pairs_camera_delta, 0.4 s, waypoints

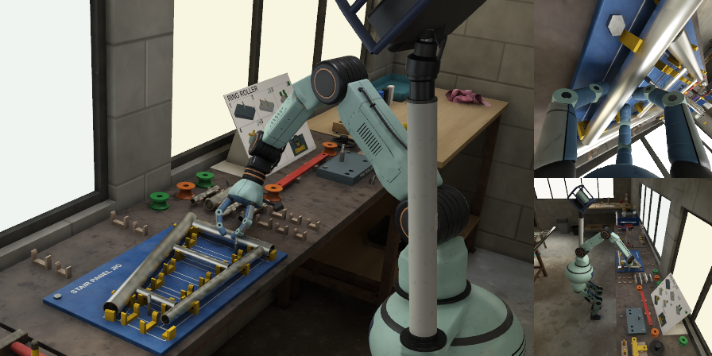R -93 148 1839, -36 92 -17, -37 -31 -88, 32, tips 0 -30 146, 16 14 143, -16 14 144. Base. Camera 1707, 7 -92 -38

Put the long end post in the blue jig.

position x=+0 y=+0 z=+0 rotation rx=+0.1 ry=+0.0 rz=+0.0 grip=+22 thumb thumb_x=+0 thumb_y=-4 thumb_z=+0 index index_x=+14 index_y=+3 index_z=+4 middle middle_x=-15 middle_y=+3 middle_z=+3 | base forward=+0 left=+0 turn_left=+0.0
